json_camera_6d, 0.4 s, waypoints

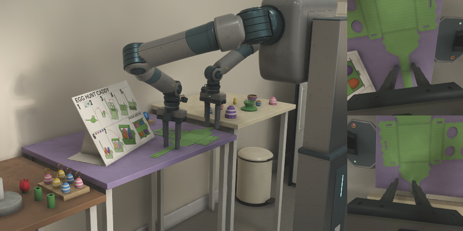R 189 48 2237, -1 97 26, -73 -19 66, 48. L -8 133 2012, 0 97 26, 84 14 -52, 48. Base. Camera 661, 0 -97 -26
{"right": {"position": [0.189, 0.048, 2.237], "rotation": [-0.687, 0.184, -0.703, -0.727, -0.185, 0.662], "gripper": 0.048}, "left": {"position": [-0.008, 0.133, 2.012], "rotation": [0.537, -0.218, 0.815, 0.843, 0.143, -0.518], "gripper": 0.048}, "base": [0.000, 0.000, 0.000]}

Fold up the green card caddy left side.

{"right": {"position": [0.189, 0.049, 2.238], "rotation": [-0.687, 0.184, -0.703, -0.727, -0.184, 0.662], "gripper": 0.048}, "left": {"position": [-0.008, 0.135, 2.013], "rotation": [0.537, -0.218, 0.815, 0.843, 0.142, -0.518], "gripper": 0.036}, "base": [0.000, 0.000, -0.001]}
